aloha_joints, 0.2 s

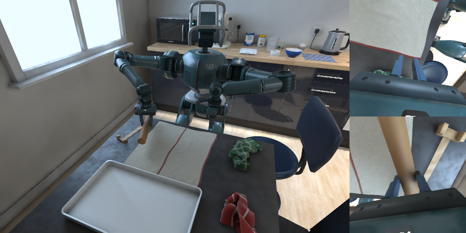R joints 110 45 -119 110 -82 72 41, 431 -200 74, 0 -1 -100, 33 -94 1, 41. L joints 108 46 -108 129 -84 78 -9, 338 149 103, 1 0 -100, -100 0 -1, 25. Torso joints 273. Base. Camera 1214 293 705, -78 -32 -54, -38 92 0
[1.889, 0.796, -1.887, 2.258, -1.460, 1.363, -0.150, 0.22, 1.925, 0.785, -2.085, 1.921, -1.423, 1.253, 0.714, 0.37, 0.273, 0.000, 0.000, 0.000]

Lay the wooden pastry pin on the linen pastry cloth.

[1.885, 0.794, -1.889, 2.291, -1.472, 1.356, -0.114, 0.22, 1.906, 0.679, -2.063, 1.935, -1.414, 1.228, 0.561, 0.28, 0.273, 0.000, 0.000, 0.000]
